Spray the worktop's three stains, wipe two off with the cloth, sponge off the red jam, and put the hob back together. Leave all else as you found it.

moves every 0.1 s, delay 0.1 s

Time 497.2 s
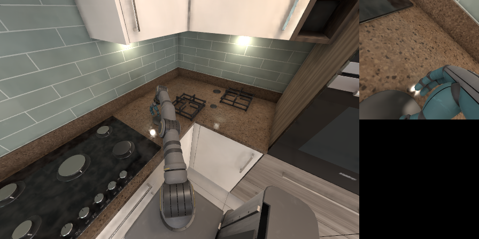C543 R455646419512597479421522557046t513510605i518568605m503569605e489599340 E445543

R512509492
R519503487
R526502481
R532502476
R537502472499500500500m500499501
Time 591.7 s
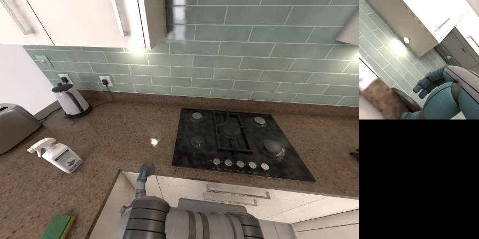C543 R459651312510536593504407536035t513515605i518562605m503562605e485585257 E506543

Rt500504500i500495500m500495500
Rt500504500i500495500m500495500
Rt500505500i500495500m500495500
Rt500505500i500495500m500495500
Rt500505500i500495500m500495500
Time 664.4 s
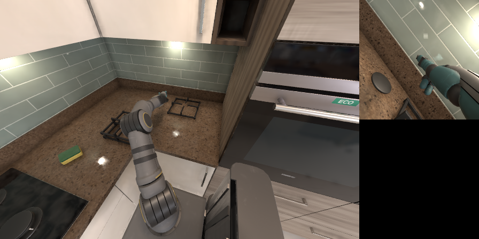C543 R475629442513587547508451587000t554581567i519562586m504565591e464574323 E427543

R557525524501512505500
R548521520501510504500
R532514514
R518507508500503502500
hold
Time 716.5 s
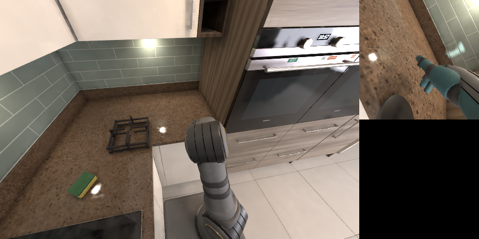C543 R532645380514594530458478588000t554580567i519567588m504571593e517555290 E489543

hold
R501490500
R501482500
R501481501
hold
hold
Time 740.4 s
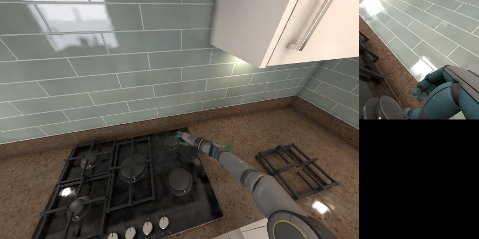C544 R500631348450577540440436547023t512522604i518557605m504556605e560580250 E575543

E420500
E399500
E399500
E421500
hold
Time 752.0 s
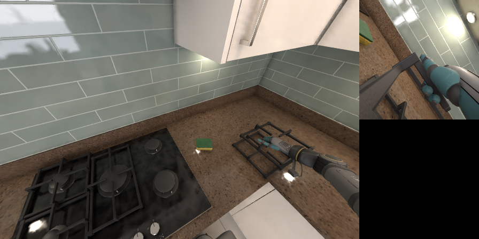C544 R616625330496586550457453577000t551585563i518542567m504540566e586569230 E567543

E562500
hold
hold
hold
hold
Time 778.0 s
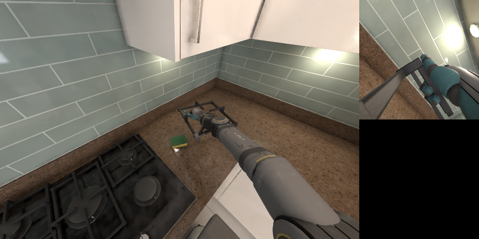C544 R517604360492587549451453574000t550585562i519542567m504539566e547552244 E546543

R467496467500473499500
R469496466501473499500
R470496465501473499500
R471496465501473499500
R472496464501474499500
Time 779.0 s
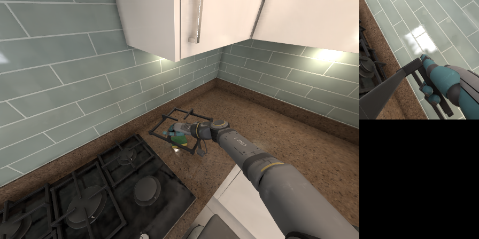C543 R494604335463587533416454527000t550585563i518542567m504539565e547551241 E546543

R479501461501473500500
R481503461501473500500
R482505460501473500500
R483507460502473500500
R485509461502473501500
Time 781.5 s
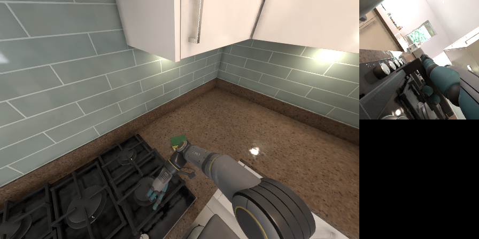C543 R476632282457586473447452431000t550585563i518541567m504539566e539560258 E546543

hold
hold
hold
R496506498501499501500
R491516495499498500500
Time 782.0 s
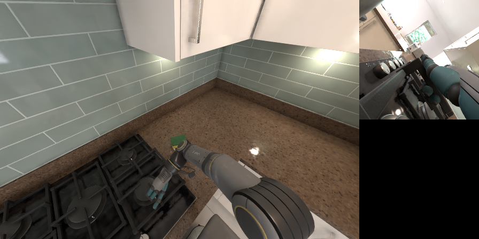C543 R476632283457586473447452431000t550585563i518541567m504539565e538561258 E546543

R491526495500498500500e487513512
R494530496
R499529499502499501500
R501527500
R502522500500500499500
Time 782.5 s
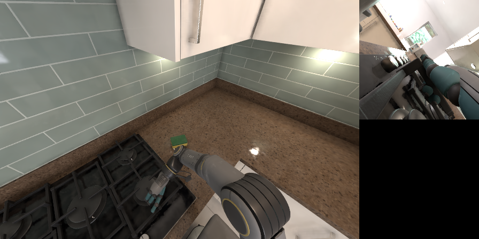C543 R473642281458586471448451430000t550585563i518541567m504539565e535565262 E546543

R503518499498500497500
R504513498493500491500
R505508497490500488500
R505505498491500489500
R504503498
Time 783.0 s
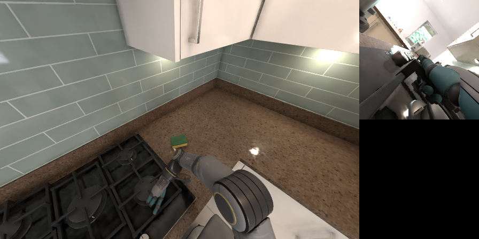C543 R474649281464587466444451433000t553582565i518542566m504540563e533570266 E546543

hold
hold
hold
hold
R501501499i500501502m500500502
Ri500504507m500506512
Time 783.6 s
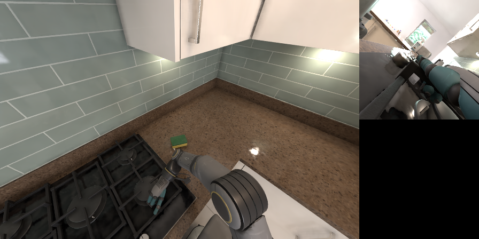C543 R475650280469587461441451436000t554581567i519542565m504540563e532571266 E546543

Ri500515518m500517524
Ri500519518m500521523
Rm500515513
Ri501508504m500511506
hold
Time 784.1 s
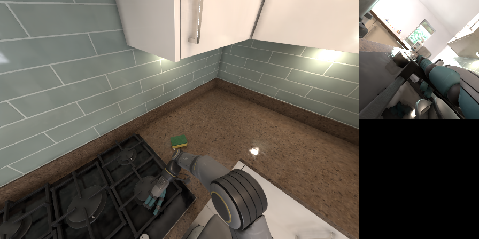C543 R474651280469587461441451436000t554581567i518559585m504559588e531571267 E546543

hold
hold
hold
R501496500
R501490500
R501482500
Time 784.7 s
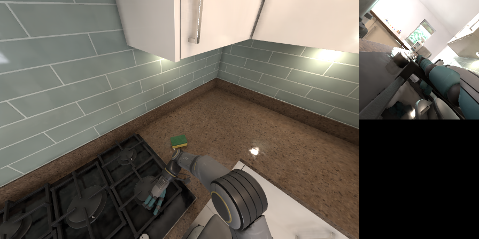C543 R474650280469587461441451436000t554581567i519562586m504565591e531571266 E546543

R501473500
R501468500
R501466500
R501471500
hold
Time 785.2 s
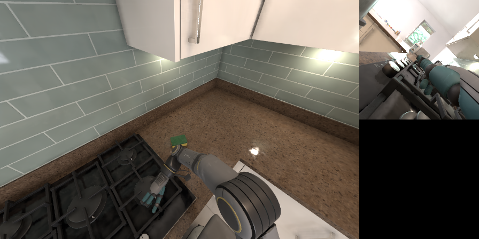C543 R474640280469587462441451436000t554581567i519562586m504565591e533567263 E546543

hold
hold
hold
hold
R503509502504503503500
R504519504507506505500
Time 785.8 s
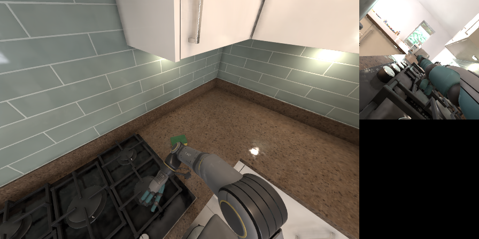C543 R474637280469587462441451436000t554581567i519562586m504565591e534565261 E546543

R505527505508508507500
R505530504507508506500
R504528503505506505500
R503524502
R502516501
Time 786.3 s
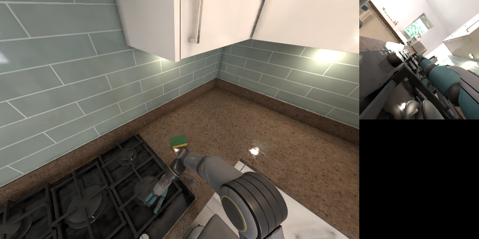C543 R475647282460587472439452437000t554581567i519562586m504565591e535566263 E546543

hold
hold
hold
hold
Ri500490492m500489491
Ri500484482m500482481
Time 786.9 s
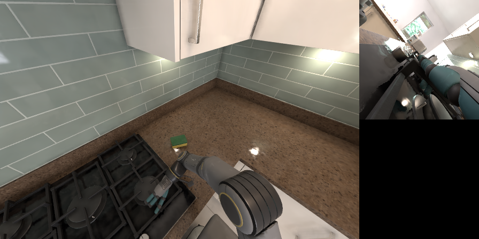C543 R475650283459587473439452437000t554582566i519559584m504562589e535567265 E546543

Ri499488489m500487488
Ri500498498m500498498
Ri501498498m500498497
hold
Ri500497495m500497495
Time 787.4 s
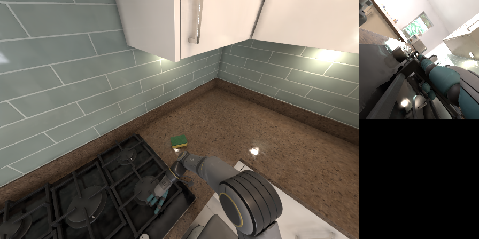C543 R475650283459587473439452437000t554582565i519548573m504549576e535567265 E546543

Ri499497494m500497494
R502500500m500497494
Ri500497495m500498495
R501495501502500502500i500498495m500498495
R499489502505500504500i500498496
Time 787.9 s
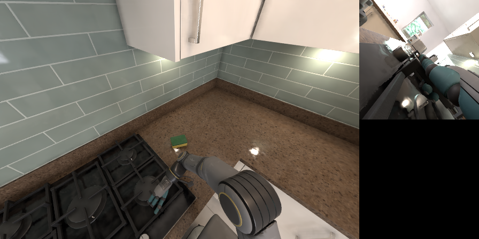C543 R475651282460587472439452437000t553583564i519545568m504544569e535568265 E546543

R499482504507500506500m500499496
R498475503507500506500i500499497m500499497
R499476503506500506500i500499498
R500479502
Rm500500497
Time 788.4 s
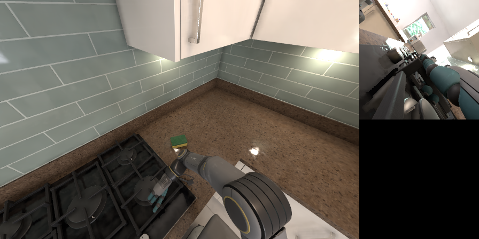C543 R474645283455586477442452434000t551585563i518542568m504541569e536565262 E546543

R502490501
hold
Ri500500498
hold
R502499498502500501500m500501497
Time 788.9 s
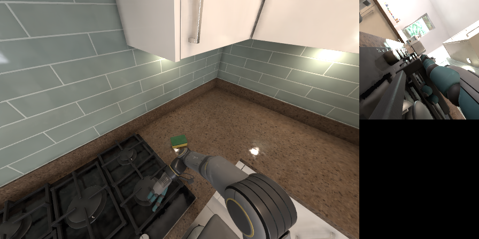C543 R474643283455586477442452434000t550585563i518542568m504540569e537564261 E546543

R501503494501499501500
R501508493500499500500
R501511494
R502512496500500499500
R503511497498500498500
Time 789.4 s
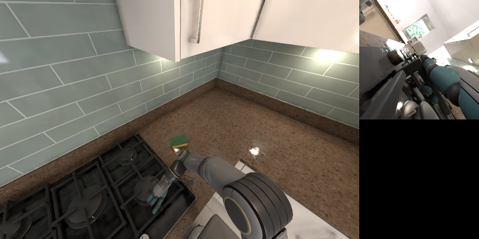C543 R474646282456586476442452434000t550585563i518542568m504540569e536565262 E546543

R504509497495500494500
R505506497491500491500
R505503497491500490500
hold
R501499499497500496500
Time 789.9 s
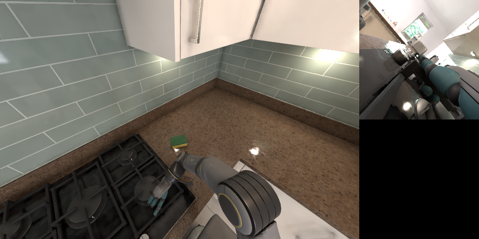C543 R475650280463587468438451438000t553582566i518542568m504540567e534567264 E546543

R498498500
R496498500
hold
hold
hold
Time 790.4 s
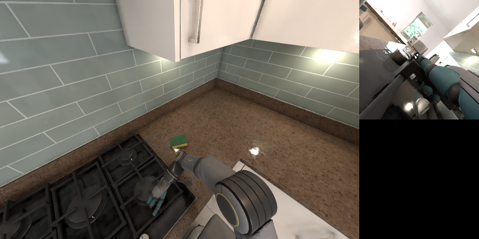C543 R474651280465588466437452439000t554581566i518542567m504541566e533568265 E546543

hold
R501497501500498500500
R501497501500497500500
R501497501500496500500
R501498500500496500500
hold
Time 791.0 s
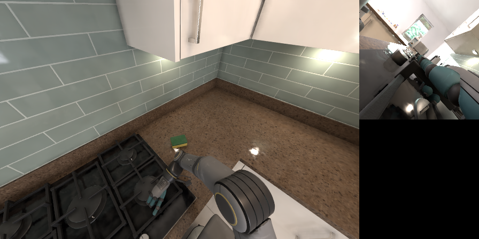C543 R474650280466587465439452438000t554581566i518542567m504541566e533569265 E546543

hold
hold
hold
R501500500499500499500i500501501m500501502
Ri500504507m500505510
Ri501516516m500518521
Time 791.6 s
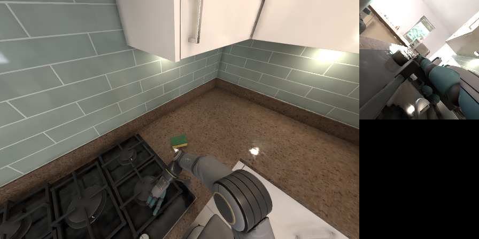C543 R474651280467587464440451437000t554581566i518542569m504541568e533570266 E546543

Ri501517513m499522520
Ri501515509
Ri500508504m501510505
hold
hold
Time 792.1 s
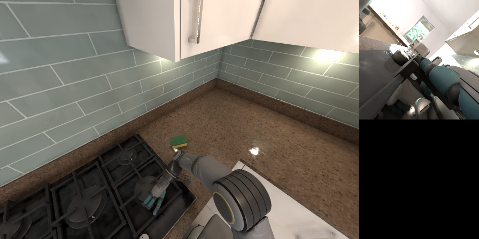C543 R474651280467587464439452437000t554581567i519561585m504564590e532570266 E546543

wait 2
R501496499
R501490499
R501482499
R501473500
R501467500
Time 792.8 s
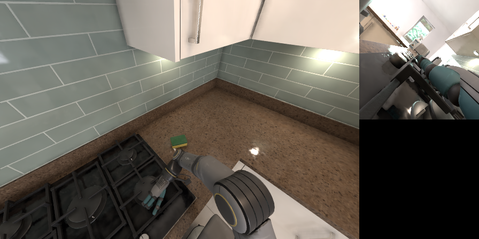C543 R474648280468588464439452437000t554581567i519562586m504565591e533569265 E546543

R501466500
R501471500
R501481500
hold
hold
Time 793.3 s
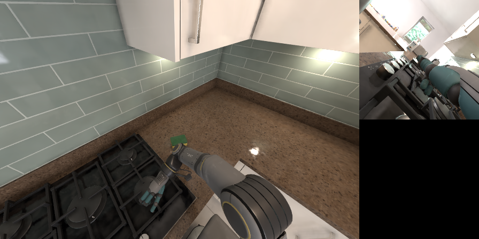C543 R474638281468588464439452437000t554581567i519562586m504565591e535564261 E546543

hold
hold
B500499500
B500492500
R502499499 B500478500
B499462500
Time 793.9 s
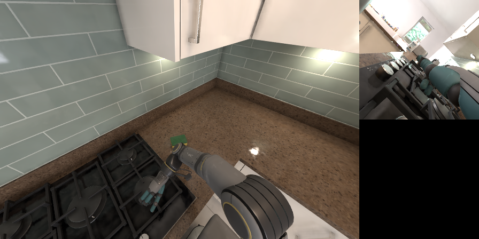C544 R474637280468587464439452437000t554581567i519562586m504565591e535564260 E546543

B498449500
B498442500
B499442500
B499447500
B499457500
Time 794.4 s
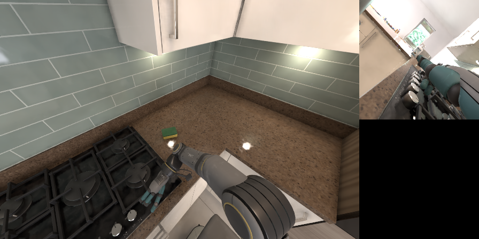C543 R474637280467588464439452437000t554581567i519562586m504565591e536564259 E546543

B499471500
B499487501
B496498508
B490503521
B482503536
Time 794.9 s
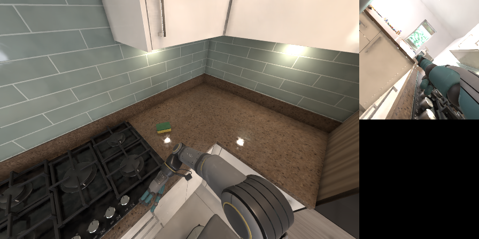C543 R474637280467587464439452437000t554581567i519562586m504565591e534564260 E546543

B474503550
B469502561
B465503570
B462503575
B461503576
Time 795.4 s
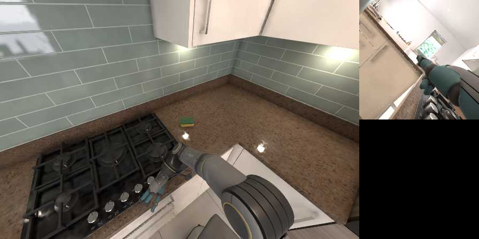C543 R474637280468587464439452437000t554581567i519562586m504565591e535564260 E546543

B463502574
B466502570
B470502561
B475502550
B482502536
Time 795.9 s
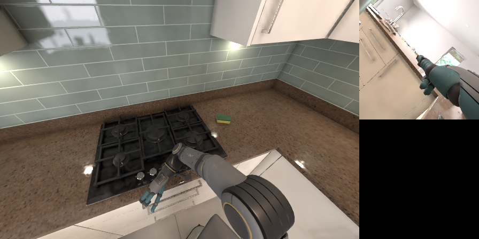C543 R474637280468588464439452437000t554581567i519562586m504565591e535563260 E546543

B489502521
B495502510
B495503513
B491507525
B484512541
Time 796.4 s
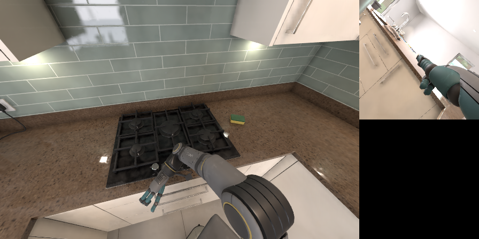C544 R474637280467587464439451437000t554581567i519562586m504565591e533564260 E546543

B478516554
B474518565
B471520572
B469521576
B469521577
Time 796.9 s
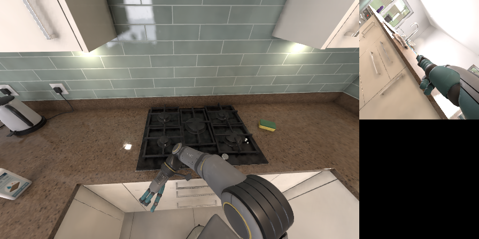C543 R474637280468587464439452437000t554581567i519562586m504565591e535564260 E546543

B470520575
B472519569
B476517560
B481513548
B487509534
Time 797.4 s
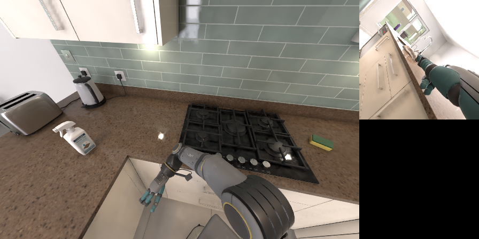C543 R474637280468588464439452437000t554581567i519562586m504565591e535563260 E546543

B493505519
B497504510
B497506513
B495513527
B491520543
